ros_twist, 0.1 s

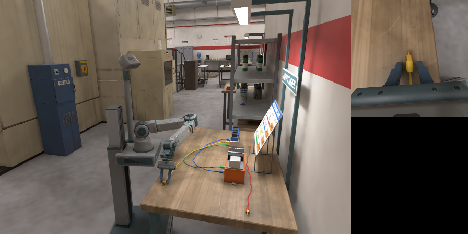R 287 -405 17, -10 -56 -82, -99 17 0, 36. Base. Camera 505 -1682 800, -10 95 -28, 99 10 -3

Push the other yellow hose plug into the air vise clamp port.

twist: {linear: {x: 0.000, y: -0.005, z: 0.000}, angular: {x: 0.00, y: 0.00, z: 0.00}}
gripper: {position: 0.000}
cmd_vel: {linear: {x: 0.000, y: 0.000}, angular: {z: 0.00}}
